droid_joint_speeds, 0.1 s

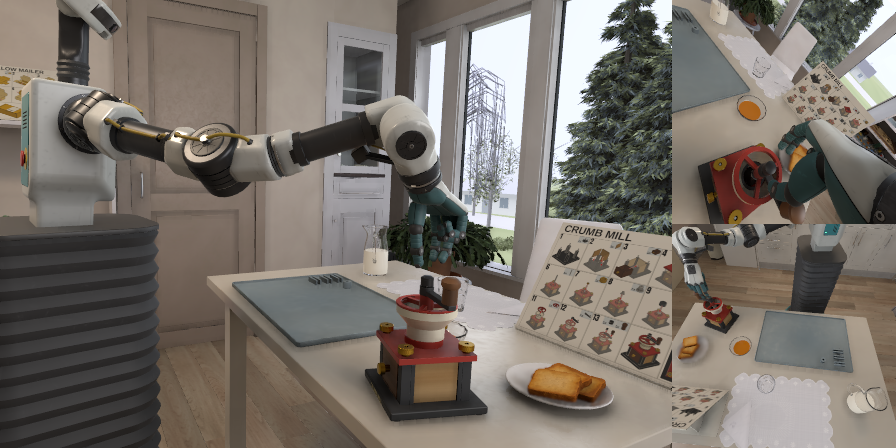R joints 50 67 44 70 -85 -50, 409 -723 995, 0 0 -100, 99 17 0, 47, tips 15 16 124, 24 77 125, 7 78 125, -10 40 66, -21 39 60. Torso joints 327. Base. Camera -200 -1233 1143, 62 78 -12, 78 -62 3

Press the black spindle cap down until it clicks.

[-0.05, -0.02, -0.04, 0.02, 0.06, -0.04, 0.57, 0.002, 0.053, 0.001, 0.000, -0.048, 0.000, 0.000, -0.051, 0.000, 0.000, 0.000, 0.000, 0.000, 0.000, 0.000, 0.000, 0.000, 0.000, 0.00]
